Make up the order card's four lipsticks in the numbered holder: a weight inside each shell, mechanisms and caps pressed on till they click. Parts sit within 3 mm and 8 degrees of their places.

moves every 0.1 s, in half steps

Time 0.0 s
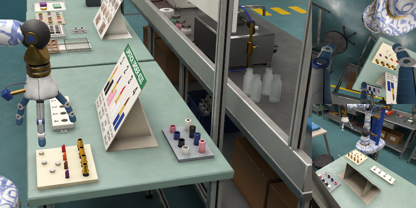C525 R423643529500600500488500599142t500418647i571541647m429541647e342587533

hold
R500498500t500506500i495497500m505497500
R500496500t500512500i490494500m510494500
Rt500511500i490494500m510494500
Rt500509499i491495499m509495499
Rt500506500i491495500m509495500
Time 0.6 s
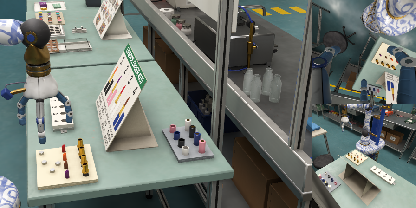C525 R423643529500600500488500599122t500431647i559534647m441534647e343587534

Rt500505500i490495500m510495500
Rt500506500i490494500m510494500
Rt500507500i490494500m510494500
Rt500508500i490494500m510494500
R500494500t500508500i490494500m510494500e500494500
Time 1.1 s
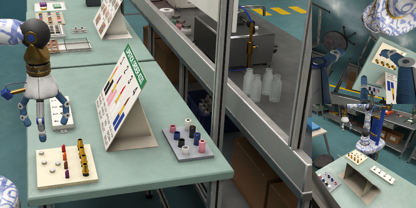C525 R423643529500600500488500599093t500441647i545526647m455526647e343587534

R500480500t500508500i490494500m510494500e500480500
R500464500t500508500i490494500m510494500e500464500
R500452500t500509500i489494500m511494500e500456500
R500444500t500510500i489494500m511494500e502456501
R500448500t500512500i489494500m511494500e502458501
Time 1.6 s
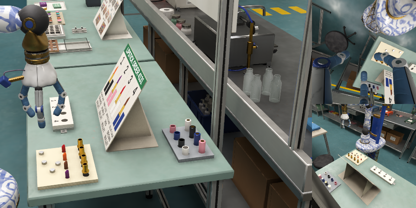C525 R423633529500600500488500599060t500454647i530517647m470517647e343579534

R500456500t500512500i495497500m505497500e500458500
R500458500t500512500i495497500m505497500e500456500
R500456500t500513500e500456500
R500456500t500503499i494497498m506497498e500456500
R500458500t500511496i483490493m517490493e500456500
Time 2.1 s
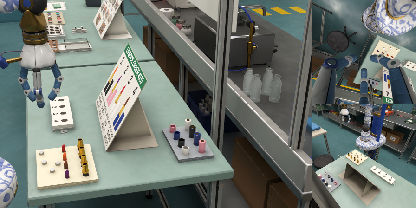C525 R423621529500600500488500599036t500472647i522513647m478513647e343567534

R500464500t500503500i499500500m500499500e500456500
R500476500t500508498i493496497m507496497e498462499
Rt500499502i508505503m492505503
Ri506503502
hold
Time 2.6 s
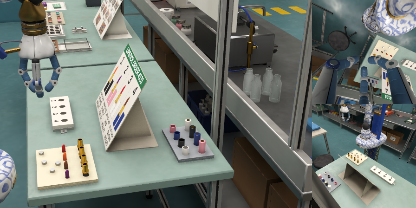C525 R423616529500600500488500599028t500476646i518511645m482511645e342560533

hold
hold
B500501500
B499506503
R500498500 B498515506
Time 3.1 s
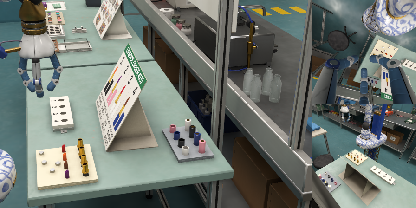C525 R423616531500600500487500599033t500476647i521512646m479512646e342560534

B496524510
B495532513
B494538516
B493542517
B492544518
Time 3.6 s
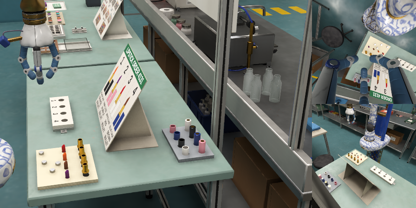C525 R418616554500600500482500598033t500476647i521512646m479512646e337560551

B492544518
B493542518
B494537516
B495530512
B497521509
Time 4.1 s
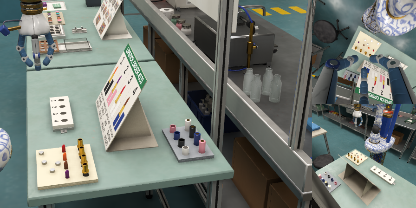C525 R411616577500600500477500597033t500476647i521512646m479512646e330560571

B498512505
B503507502
B512511500
B522520500
B529526499
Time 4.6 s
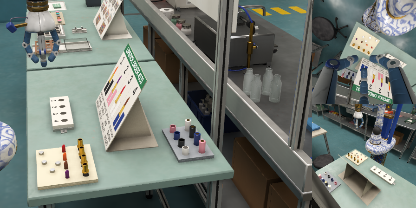C525 R415616586500600500476500597033t500476647i521512646m479512646e333560579

B530526499
B523520500
B512511500
hold
hold
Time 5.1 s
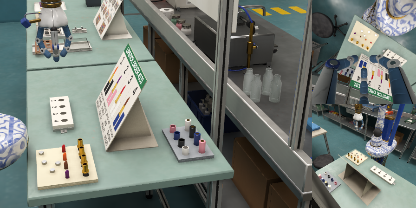C525 R420616594500600500476500597033t500476647i521512646m479512646e340560589

hold
hold
hold
hold
R502500501
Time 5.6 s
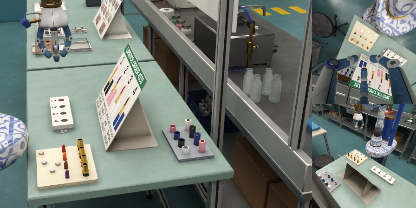C525 R421616594500600500476500597033t500476647i521512646m479512646e340560589

R510500503
R525500505498498499500
R544500508495494497500
R565504513494492494500
R583510517494490494500
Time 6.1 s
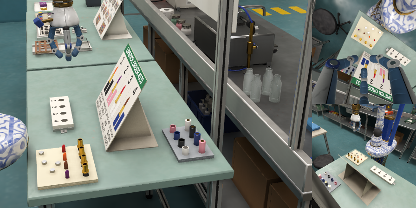C525 R431616596502600497472504596033t500476647i521512646m479512646e347560592

R602516521494486494500
R616526525492484493500
R630538529493482491500e606522533
R638552531494480490500e615534529
R646568529496478491500e622548526
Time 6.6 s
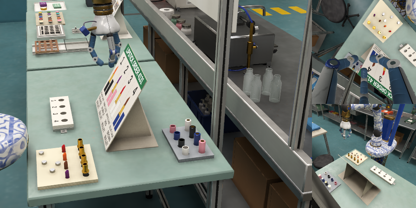C525 R463626603508599492458511590033t500476647i521512646m479512646e374565601

R647584532496476491500e623562524
R643600530499476490500
R636614525501476491500
R628624520503476490500
R616630516505478491500
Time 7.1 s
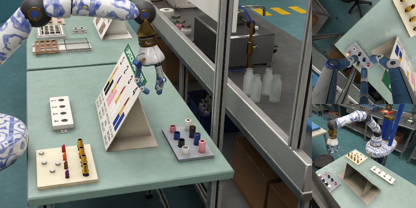C525 R499654610514599494441513579033t500476647i521512646m479512646e407586606

R602632512508482491500
R586630507508484491500
R571624503508486491500
R558612497508488491500
R545600494507492492500
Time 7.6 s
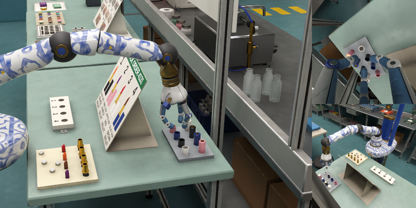C525 R518685611519598502431512572033t500476647i521512646m479512646e425613603

R535584495506494494500
R525566497506494494500
R517544494
R508524495
hold
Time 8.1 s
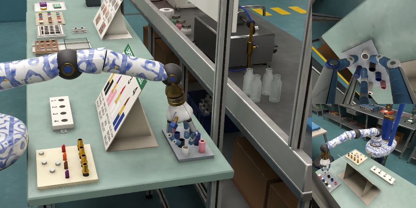C525 R523698610521598505429512570033t500476647i521512646m479512646e429627601

R502502501501500498500
hold
hold
R499514497
R500530496
